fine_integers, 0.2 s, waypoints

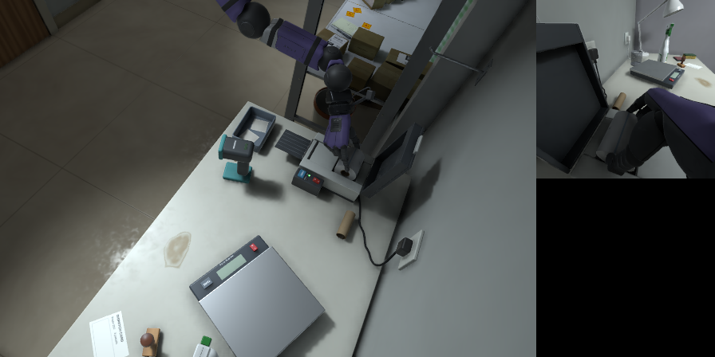R 135 702 875, -1 60 -80, 100 0 -2, 46, tips 15 1 122, 15 90 122, 7 33 70, -8 29 64, -17 31 56. Base. Camera 796 672 1676, -50 -16 -85, -46 88 10
13482,70213,87536,-18499,-18356,-6016,4555,1469,79,12212,1485,9017,12186,706,3251,6960,-777,2851,6387,-1712,3118,5620,0,0,0

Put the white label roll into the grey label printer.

13481,70214,85837,-18498,-18343,-6011,3054,1649,2777,12017,1652,6556,12244,709,3259,6959,-791,2855,6262,-1659,3129,5681,-8,-2,0
